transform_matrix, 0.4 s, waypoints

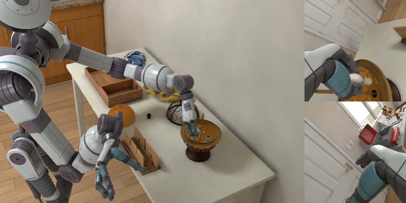R 490 -587 479, 69 -68 -25, -70 -72 0, 119, tips 21 -14 152, 30 130 154, 6 130 155. L 793 13 183, 38 -1 -93, 1 100 -1, 27, tips 22 -34 153, 34 -82 154, 9 -82 155. Base. Camera 558 -1369 1379, 1 80 -59, 100 1 2
right matrix: 0.177 -0.698 0.694 0.490 -0.172 -0.716 -0.676 -0.587 0.969 0.000 -0.247 0.479; gripper: 0.119; thumb: 0.021 -0.014 0.152; index: 0.030 0.130 0.154; middle: 0.006 0.130 0.155
left matrix: -0.926 0.009 0.378 0.793 0.005 1.000 -0.011 0.013 -0.378 -0.008 -0.926 0.183; gripper: 0.027; thumb: 0.022 -0.034 0.153; index: 0.034 -0.082 0.154; middle: 0.009 -0.082 0.155
base: 0.000 0.000 0.000

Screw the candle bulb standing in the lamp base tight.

right matrix: 0.178 -0.698 0.694 0.490 -0.172 -0.716 -0.676 -0.588 0.969 0.001 -0.247 0.479
left matrix: -0.911 -0.191 0.366 0.793 -0.181 0.981 0.063 0.012 -0.371 -0.009 -0.928 0.184; gripper: 0.029; thumb: 0.022 -0.034 0.152; index: 0.034 -0.083 0.154; middle: 0.009 -0.083 0.154
base: 0.000 0.000 -0.001
